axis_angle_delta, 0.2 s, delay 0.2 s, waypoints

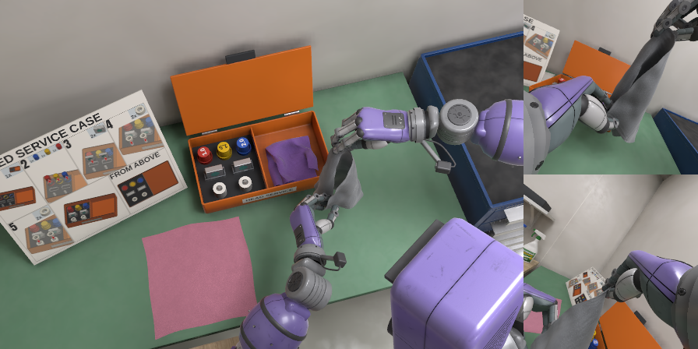R 475 -47 350, 27 64 -72, 28 66 69, 0, tips 14 41 125, 24 48 125, 7 49 126, -10 43 56. L 425 -20 179, 34 -79 -50, -94 -32 -14, 9, tips 15 -34 124, 21 -59 125, 4 -56 125, -13 -56 122. Base. Camera 69 255 1300, 39 -13 -91, -38 -93 -3

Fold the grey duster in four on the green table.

right position: 0.0 0.0 0.0; rotation: -0.15 -0.12 -0.98 1.0; thumb: 0.3 1.8 -0.7; index: -0.3 -0.8 -0.4; middle: -0.2 -0.8 -0.5; ring: 0.0 0.0 0.0
left position: 0.0 0.0 0.0; gripper: 0.0; thumb: -0.1 -0.6 0.0; index: 0.0 0.7 0.0; middle: 0.0 0.8 0.0; ring: 0.0 0.9 0.0
base: 0.0 0.0 0.0
